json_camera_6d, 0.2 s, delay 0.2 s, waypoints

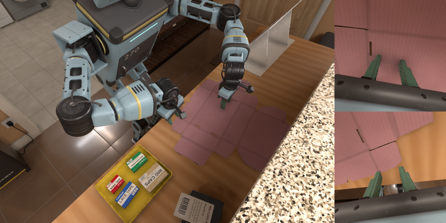R 29 30 896, 15 52 84, -65 69 -32, 40. L 284 -41 972, 7 60 80, -65 63 -42, 42. Base. Camera 1590, -7 -59 -80
{"right": {"position": [0.029, 0.030, 0.896], "rotation": [0.750, 0.497, -0.437, -0.645, 0.695, -0.318], "gripper": 0.040}, "left": {"position": [0.284, -0.041, 0.972], "rotation": [0.753, 0.493, -0.435, -0.654, 0.632, -0.416], "gripper": 0.042}, "base": [0.000, 0.000, 0.000]}

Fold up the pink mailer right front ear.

{"right": {"position": [0.060, 0.049, 0.904], "rotation": [0.820, 0.421, -0.388, -0.567, 0.693, -0.446], "gripper": 0.041}, "left": {"position": [0.285, -0.032, 0.985], "rotation": [0.753, 0.496, -0.432, -0.656, 0.625, -0.424], "gripper": 0.042}, "base": [0.000, 0.000, 0.000]}
